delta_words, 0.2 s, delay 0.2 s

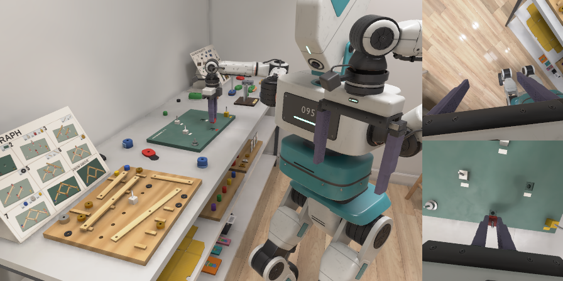R -1 586 1489, 0 100 0, 41 -1 91, 21. L 265 335 555, 0 100 0, -57 0 82, 128. Base. Camera 1442, -1 43 90, 100 2 0

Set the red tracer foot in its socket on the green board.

R left 4 down 18 away 2 close 21 B500500500
